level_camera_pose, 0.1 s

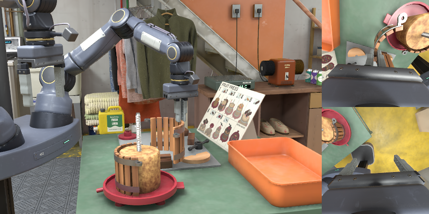R -276 160 859, 0 100 0, -34 0 -94, 110. L 62 311 1223, 0 100 1, -93 0 -38, 9. Base. Camera 1314, 0 22 98, 100 2 0
R431540465500600500466500406110 L516578556500600501407500462009 B500500500

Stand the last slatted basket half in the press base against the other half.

L516579543500600501403500477000
